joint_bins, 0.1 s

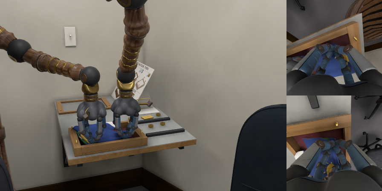R joints 103 88 -147 116 53 -43 -131, 247 -576 44, 0 1 -100, -95 31 0, 0, tips 0 -8 178, 9 2 178, -3 11 177, -17 1 178. L joints -55 45 -65 59 40 -85 76, 158 -454 43, 1 0 -100, -86 51 0, 5, tips 0 8 178, 10 -1 178, 0 -17 177, -10 -1 178. Torso joints 503. Base. Camera -886 -980 587, 92 26 -29, 28 -96 1

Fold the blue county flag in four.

127 131 131 133 129 125 131 1 128 128 128 128 128 128 128 128 128 128 128 128 136 127 125 139 127 124 129 0 128 128 128 128 128 128 128 128 128 128 128 128 128 128 128 128
